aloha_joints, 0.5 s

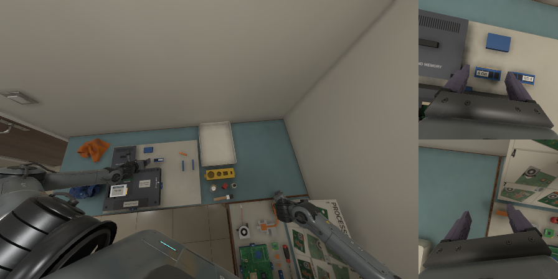R joints 45 57 -97 106 -38 -61 -21, 367 -345 178, 35 -31 -88, -64 -77 1, 80. L joints -17 65 -54 85 14 -27 -81, 223 529 70, 41 25 -88, 50 -86 -1, 80. Torso joints 706. Base. Head 25 68. Camera 212 24 1014, 34 16 -93, 42 -91 0
[-0.305, 1.131, -0.944, 1.492, 0.241, -0.478, -1.422, 0.85, 0.779, 1.001, -1.685, 1.849, -0.667, -1.058, -0.369, 0.85, 0.706, 0.000, 0.000, 0.000, 0.437, 1.186]

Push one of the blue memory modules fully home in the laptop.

[-0.290, 1.095, -0.948, 1.443, 0.241, -0.452, -1.432, 0.85, 0.779, 1.001, -1.685, 1.850, -0.667, -1.058, -0.369, 0.85, 0.706, 0.000, 0.000, 0.000, 0.436, 1.186]
